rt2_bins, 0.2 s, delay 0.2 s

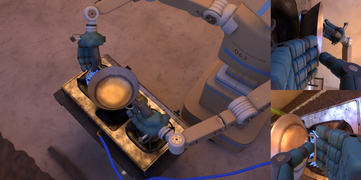R 574 -641 692, 59 43 -69, -11 -80 -59, 1, tips 0 -16 180, 43 10 183, 14 10 183, -14 10 183, -43 10 183. L 626 -313 694, -21 -96 -19, -2 -19 98, 2, tips 0 20 179, 43 -7 183, 14 -7 183, -14 -7 183, -43 -7 183. Camera 1132 77 1982, -39 -31 -87, -60 80 -1

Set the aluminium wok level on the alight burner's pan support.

0 128 128 128 128 128 128 255 128 128 128 128 128 128 128 128 128 128 128 128 128 128 128 128 128 128 128 128 128 246 128 130 129 128 126 128 128 126 128 128 126 128 128 126 128
